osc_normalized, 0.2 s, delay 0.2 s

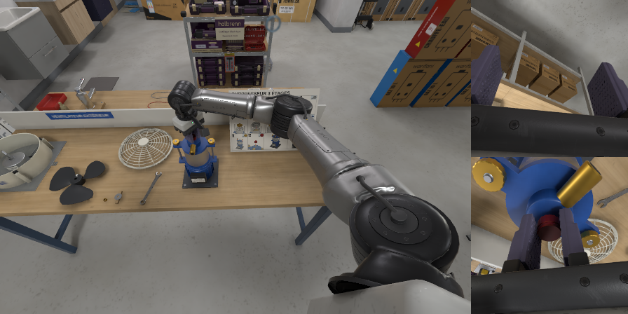R 582 -455 256, 0 0 -100, 20 98 0, 24. L 580 193 589, 1 -2 -100, -56 -83 1, 94. Base. Head -62 52. Camera 195 -66 803, 29 -54 -79, -88 -47 0

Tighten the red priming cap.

[0.000, 0.000, 0.000, 0.002, 0.000, -0.572, 0.99, 0.000, 0.000, 0.000, 0.000, 0.000, 0.000, -1.00, 0.000, 0.000, 0.000, 0.000, 0.000]
